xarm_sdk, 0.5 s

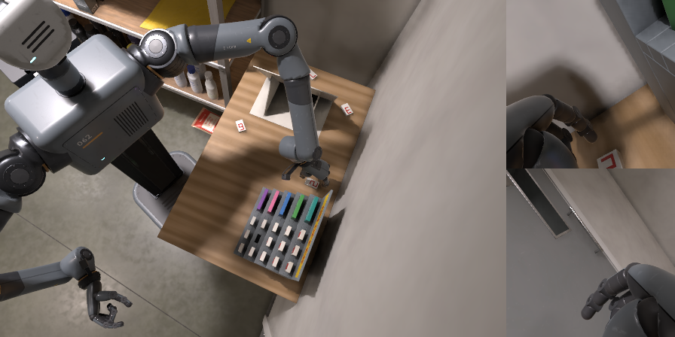R 420 -368 116, 87 44 -21, 47 -87 14, 23, tips 16 19 123, 26 74 125, 6 44 75, -13 40 67. L 557 385 46, 2 1 -100, -89 -45 -3, 40, tips 17 -8 124, 27 -85 125, 6 -44 75, -13 -40 67. Base. Camera 614 -1 1145, -21 22 -95, 72 69 0
right.set_servo_cartesian([420.0, -368.1, 115.9, 146.5, -75.3, 61.2])
right.set_gripper_position(206)
right.move_thumb(16.3, 19.0, 123.4)
right.move_index(26.0, 73.8, 125.1)
right.move_middle(5.6, 43.7, 74.5)
right.move_ring(-13.1, 39.8, 66.6)
left.set_servo_cartesian([557.4, 385.4, 45.6, -178.5, 0.1, -63.2])
left.set_gripper_position(355)
left.move_thumb(16.9, -7.8, 123.6)
left.move_index(27.0, -85.1, 124.8)
left.move_middle(5.6, -43.5, 75.0)
left.move_ring(-13.1, -40.3, 66.9)
base.move(0.0, 0.0, 0.0)

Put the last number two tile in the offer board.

right.set_servo_cartesian([420.4, -368.0, 115.7, 146.6, -75.3, 61.1])
right.set_gripper_position(209)
right.move_thumb(15.8, 19.2, 123.4)
right.move_index(25.5, 73.9, 125.1)
right.move_middle(5.6, 44.0, 74.3)
right.move_ring(-13.1, 39.8, 66.7)
left.set_servo_cartesian([559.2, 384.2, 16.6, -178.7, 0.6, -63.1])
left.set_gripper_position(327)
left.move_thumb(16.9, -11.8, 123.6)
left.move_index(27.0, -82.1, 124.8)
left.move_middle(5.6, -43.5, 75.1)
left.move_ring(-13.1, -40.3, 67.0)
base.move(0.1, 0.0, 0.0)
